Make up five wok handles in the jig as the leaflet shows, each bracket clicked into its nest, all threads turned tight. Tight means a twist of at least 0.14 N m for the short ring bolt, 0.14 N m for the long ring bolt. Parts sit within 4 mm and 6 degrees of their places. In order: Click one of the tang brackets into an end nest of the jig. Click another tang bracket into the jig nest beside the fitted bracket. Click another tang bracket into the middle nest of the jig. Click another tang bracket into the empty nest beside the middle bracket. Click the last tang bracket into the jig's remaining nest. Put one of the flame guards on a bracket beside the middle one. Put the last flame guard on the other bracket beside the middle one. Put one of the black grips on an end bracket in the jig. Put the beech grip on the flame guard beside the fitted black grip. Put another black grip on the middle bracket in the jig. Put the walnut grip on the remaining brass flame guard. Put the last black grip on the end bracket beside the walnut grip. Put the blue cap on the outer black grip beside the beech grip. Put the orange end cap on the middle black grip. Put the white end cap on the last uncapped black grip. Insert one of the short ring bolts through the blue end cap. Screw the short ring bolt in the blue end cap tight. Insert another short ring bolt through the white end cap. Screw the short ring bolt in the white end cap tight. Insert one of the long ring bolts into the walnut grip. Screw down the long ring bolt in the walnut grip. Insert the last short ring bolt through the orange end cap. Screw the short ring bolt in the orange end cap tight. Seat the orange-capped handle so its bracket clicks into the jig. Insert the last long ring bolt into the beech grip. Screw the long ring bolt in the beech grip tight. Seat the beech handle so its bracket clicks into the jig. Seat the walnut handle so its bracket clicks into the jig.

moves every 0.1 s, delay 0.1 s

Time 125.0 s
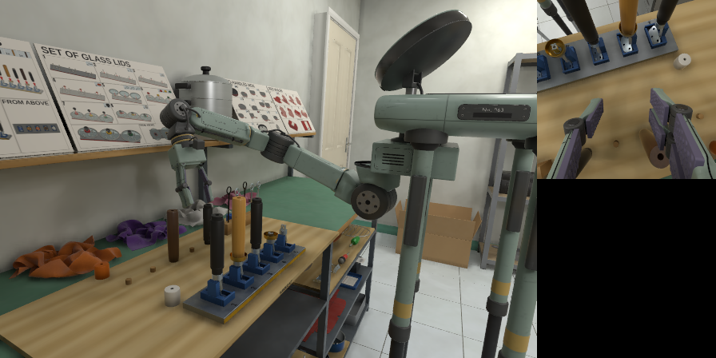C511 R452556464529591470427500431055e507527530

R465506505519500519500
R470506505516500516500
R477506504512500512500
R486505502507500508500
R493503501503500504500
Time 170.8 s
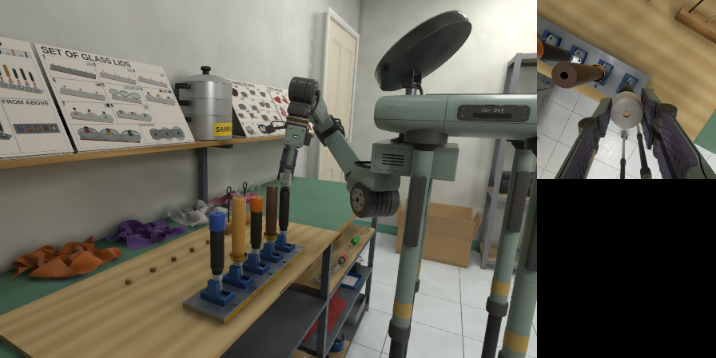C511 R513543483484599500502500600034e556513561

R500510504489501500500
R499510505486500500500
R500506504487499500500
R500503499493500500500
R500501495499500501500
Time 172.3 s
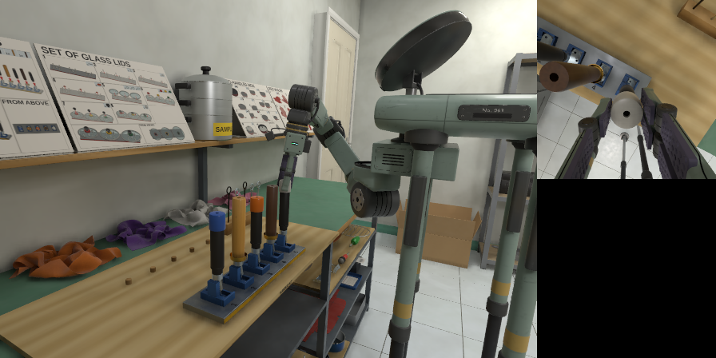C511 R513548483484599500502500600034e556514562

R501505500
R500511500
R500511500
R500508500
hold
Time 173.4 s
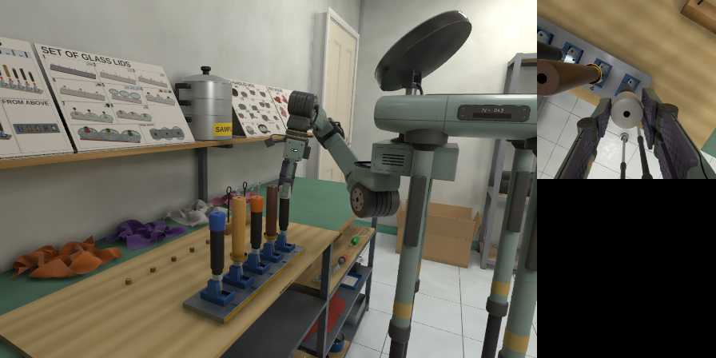C511 R513553483484599500502500600039e556516563

hold
hold
R500492500
R500478500e497495496
R499465507500505498500
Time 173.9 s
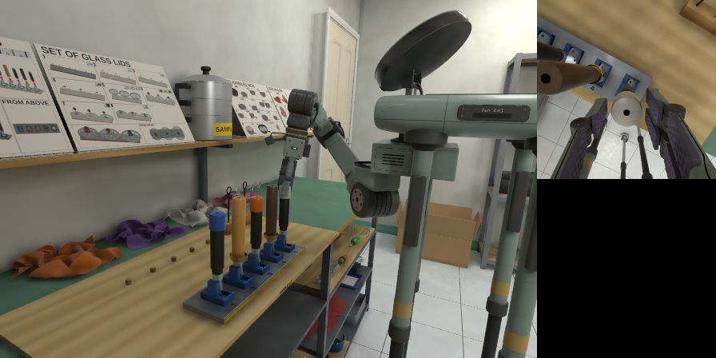C511 R513550483484599500503500600046e557515563

R496459519500513496500
R493459531499520494500
R492462539498525493500
R490471546497530492500
R489483552496535491500
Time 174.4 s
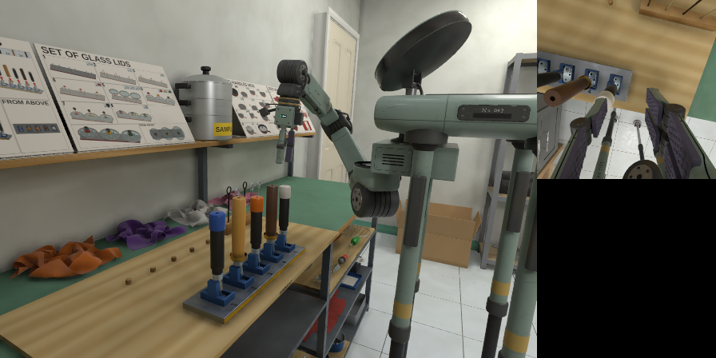C511 R509528500496600500541502591046e566507560

R489498555495536491500
R488510555494536491500
R488519553494536493500e518511510
R489525551493535494500e518514511
R489528551492534496500e519515511
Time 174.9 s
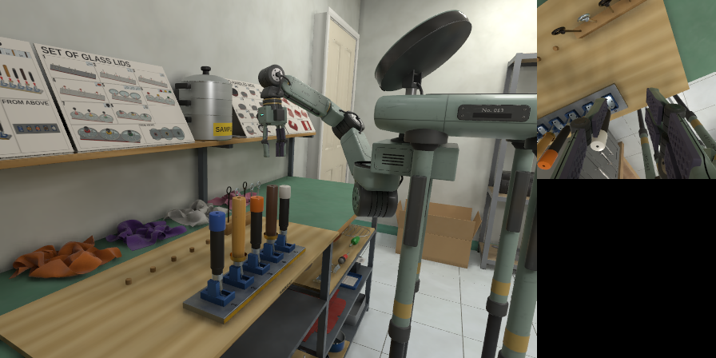C511 R503533529507599486589500545046e577511564

R488528551491534497500
R488527549491533498500
R488527549491533499500
R489527549492533501500
R489526547492532502500
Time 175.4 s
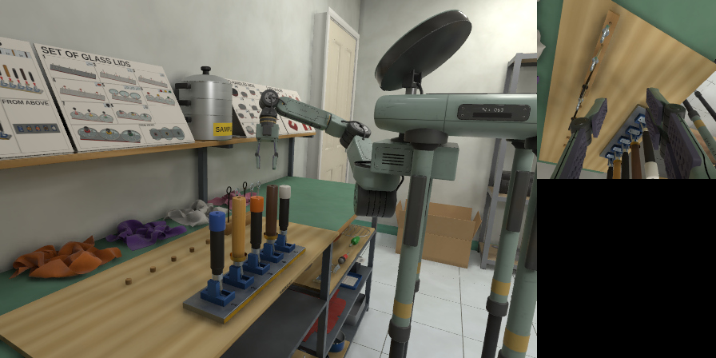C511 R498547554497595468599499490046e584518568

R490522540493527503500
R492515529496519502500
R495509517498512502500
R497505508499506501500
R499503504500503501500
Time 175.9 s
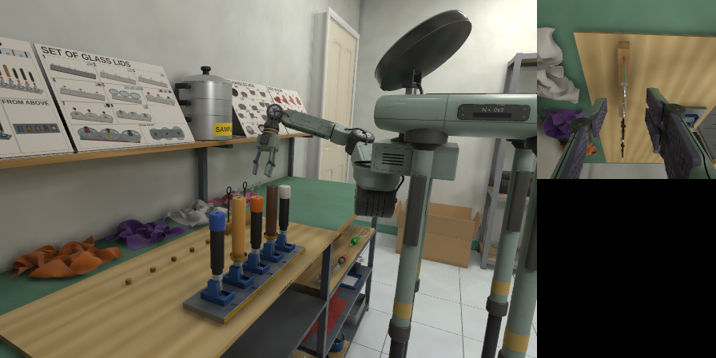C511 R494556571480591463588500453046e590525571

R499501502
R500500501
R500500500500500500500
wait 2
R498511496
R496522492500499500500
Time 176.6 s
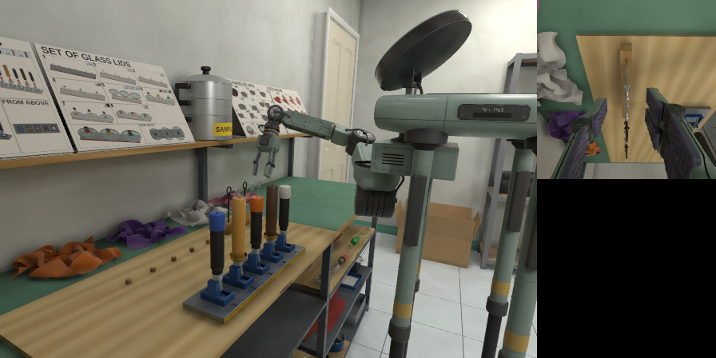C511 R494556571479591463588500452046e590526571

R495525490
R496519492
R498511495
hold
hold
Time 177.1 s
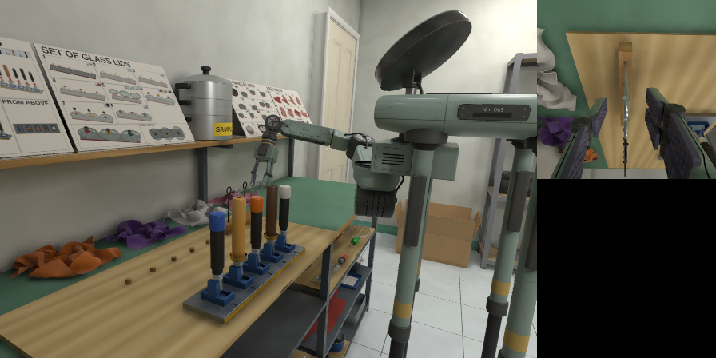C511 R492566567480591463588500452046e591529572

R500500500
R500500500500500500460
R500500500500500500460
R500500500500500500460
R500500500500500500461
hold
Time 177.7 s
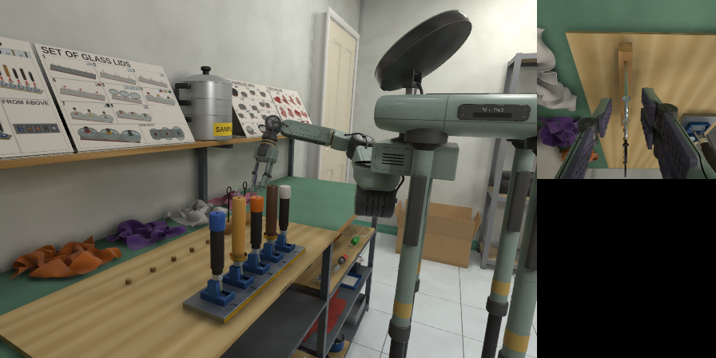C511 R492566567480591463588500452031e591529572

hold
hold
hold
hold
hold
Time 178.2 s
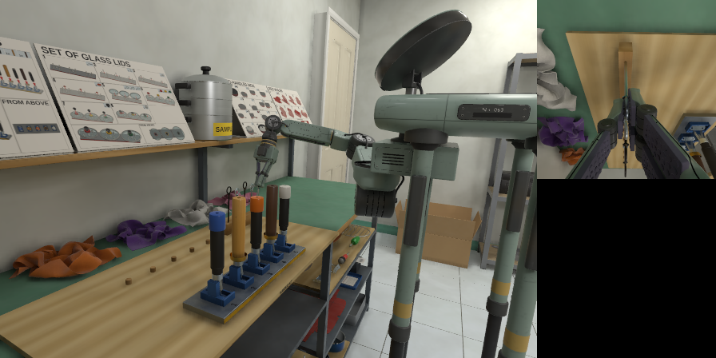C511 R492566567480591463588500452003e591529572

R500498500
R500484500
R500469500
R500459498
R501455494500499500500
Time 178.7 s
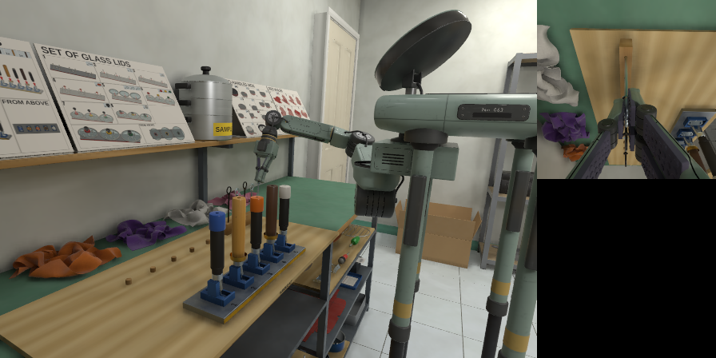C511 R492559567480591463588500452003e590526571

R505457479500497500500e494486494
R508463464500495500500e496496498
R511468455500494499500e499495497
R512471450499493499500
R513472447499493500500e496494498
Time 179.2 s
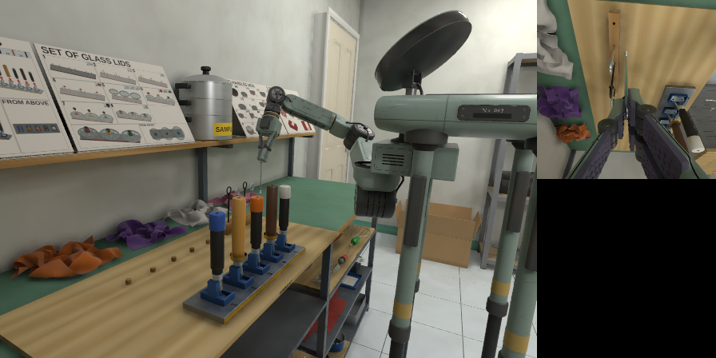C511 R495537554482591462591500458003e588519568

R513473448499493500500e492498500
R513473449499493499500
R512473448499493499500e487491495
R512473447499493500500e481494497
R512473449499493500500e483488493
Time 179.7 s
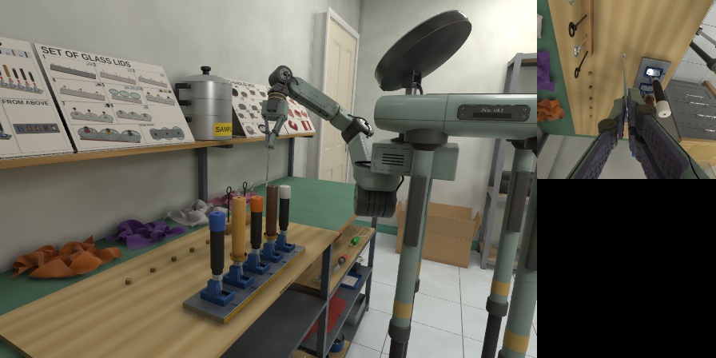C511 R502522525487591460595500470003e584514566

R512473449499493499500e481485490
R512473447499493499500e473488490
R507476446499493500500e472485487
R502479445499492500500e467484484
R496484443499492500500e452491483
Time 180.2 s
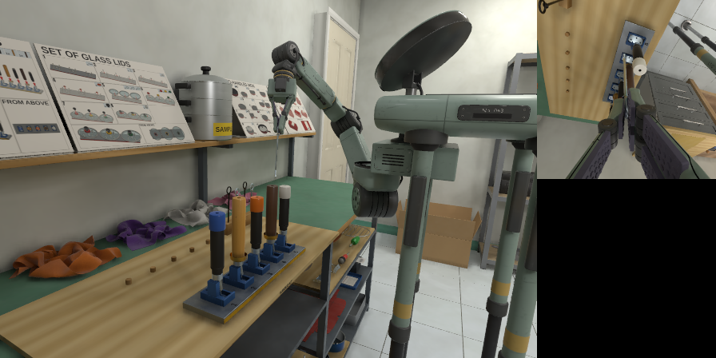C511 R507506493494591459599499484003e568505559

R490490442499492500500e440499480
R483496445499492500500e438502475
R478500446499492500500e440503470
R475502447499493500500e445503465
R473504447499493500500e450503461
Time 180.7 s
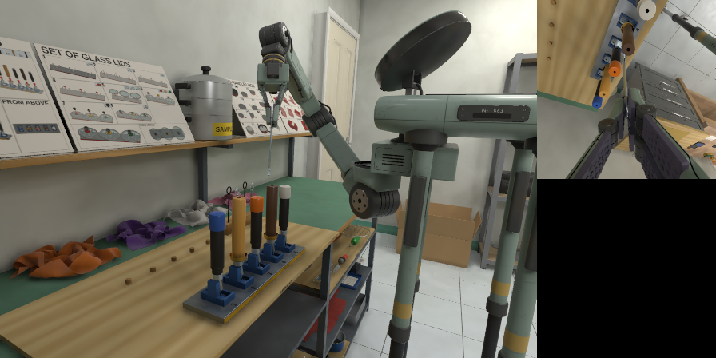C511 R499502462501591458600498500003e535504543

R472505448499493501500e456503458
R472505447499492501500e460503454
R472506447500492501500e466503451
R472505447500493501500e470503447
R473505450499494501500e476503448
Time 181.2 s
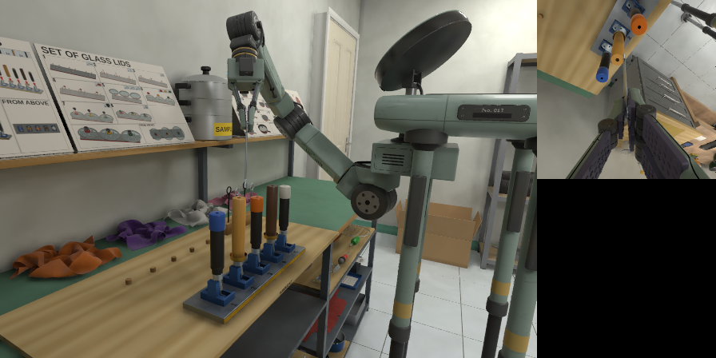C511 R485505436508591459599498513003e517505522

R474505454499494501500e482504450
R480507465499495501500
R487508478499497501500
R493507491
R496505499
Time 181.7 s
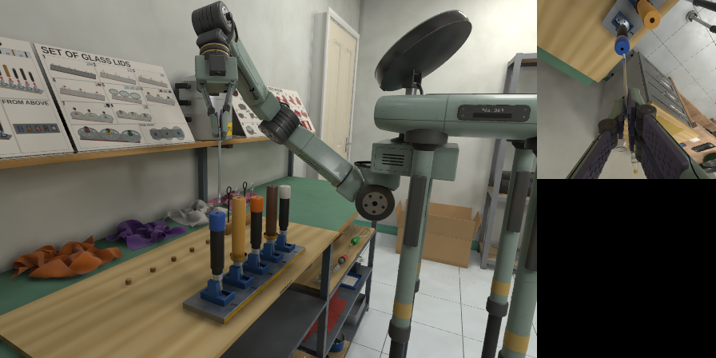C511 R474508414512591459597498524003e508507499

R498504501
hold
hold
hold
R500505500500500498500
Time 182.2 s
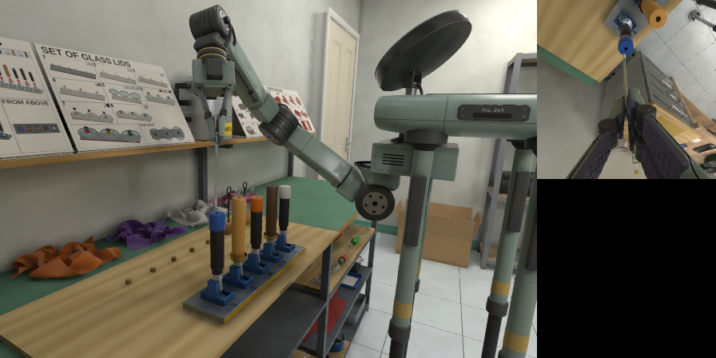C511 R473509414511590459597498524003e507508499

R501511499500500497500
R500511500
R500508501
R500504501
R500504500
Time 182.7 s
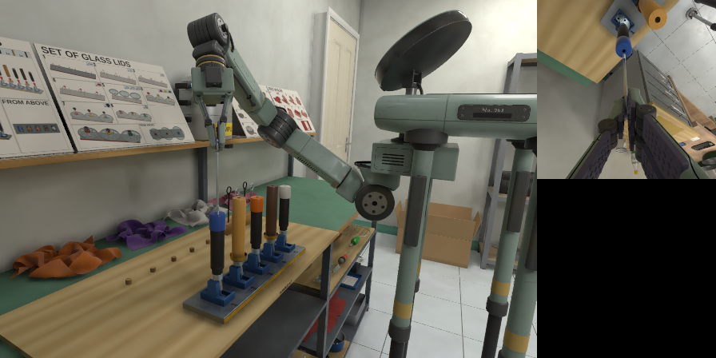C511 R474513414514590458597496524003e506510501

hold
hold
hold
R499497500
R499491500
R500490499
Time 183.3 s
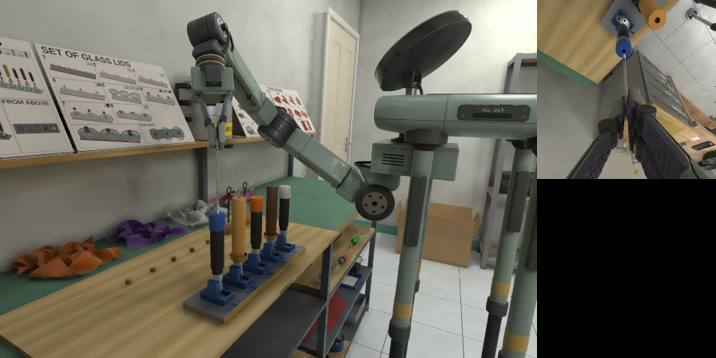C511 R473512414514590459597496524003e506510501

R501493500
R500496500
hold
hold
hold
R500506500499500500500
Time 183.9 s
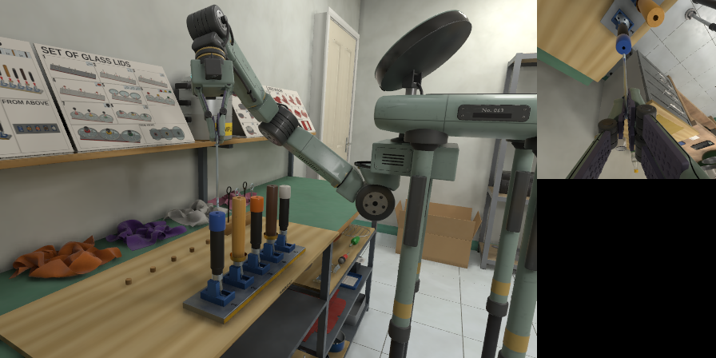C511 R473509414514590459597496524003e507508499

R500511501
R500511501
R500508501
R500504500
hold
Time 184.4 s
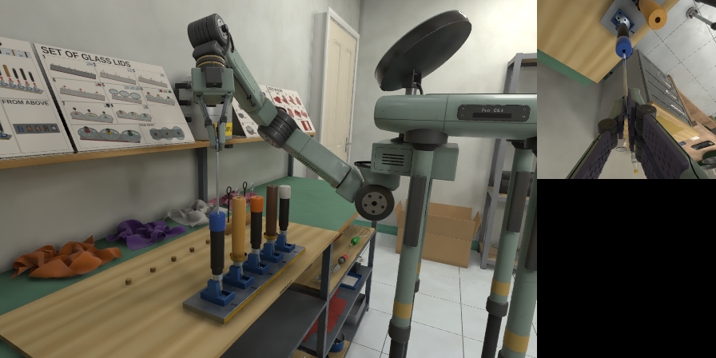C511 R474513414514590458597496524003e506510502

hold
R499497500
R500491499
R501490499
R500493500500500500500
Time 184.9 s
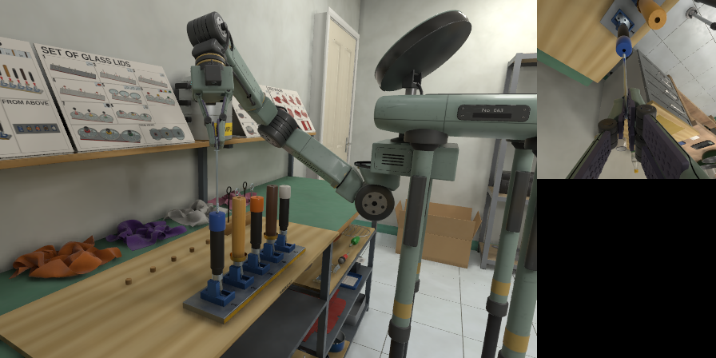C511 R473511414514590458597496524003e506509501

R499496500
hold
hold
hold
R501505499
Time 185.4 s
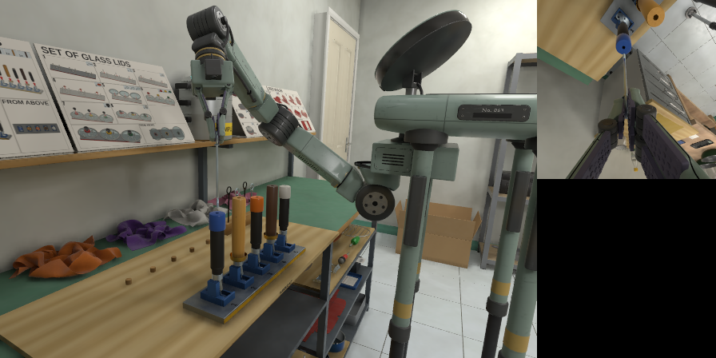C511 R473509414514590458597496524003e507508499

R501511499
R500511499
R500508500
R500505500
R500504500500500500500
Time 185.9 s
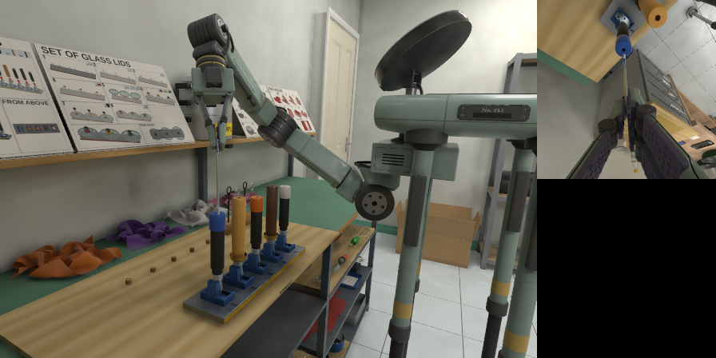C511 R474513414514589457597496524003e506510502

hold
hold
hold
R499497500
R499491500
R500490499
